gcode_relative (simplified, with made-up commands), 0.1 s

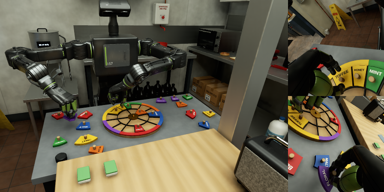R 437 -302 76, 2 5 -100, 60 80 5, 3, tips 15 36 124, 24 56 126, 6 53 125, -11 42 56, -22 42 51. L 378 -67 68, -4 -5 -100, 65 76 -7, 28, tips 15 -26 124, 24 -69 126, 7 -68 125, -10 -41 63, -22 -39 56. Base. Camera 1225 -246 522, -84 32 -43, 34 94 3

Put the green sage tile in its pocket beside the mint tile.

T1 G91 G1 X1.9 Y14.5 Z0.0 A0.0 B0.0 C6.1 S0.0
T2 G91 G1 X-3.0 Y20.8 Z0.4 A0.0 B0.0 C-3.0 S27.6
T2 M100 (ring) 0.2 0.0 0.9
T2 M100 (little) -0.1 0.0 1.1
